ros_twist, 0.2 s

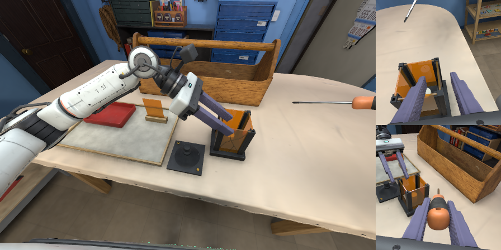R 357 -354 279, 64 58 -50, 67 -74 0, 33. L 407 -92 159, -12 -81 -58, -99 14 0, 48. Base. Camera 150 5 416, 69 4 -72, 6 -100 0

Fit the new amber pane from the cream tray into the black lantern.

right_twist: {linear: {x: 0.000, y: 0.000, z: 0.000}, angular: {x: 0.00, y: 0.00, z: 0.00}}
right_gripper: {position: 0.000}
left_twist: {linear: {x: -0.017, y: -0.112, z: -0.078}, angular: {x: 0.00, y: 0.00, z: 0.00}}
left_gripper: {position: 0.028}
cmd_vel: {linear: {x: 0.000, y: 0.000}, angular: {z: 0.00}}
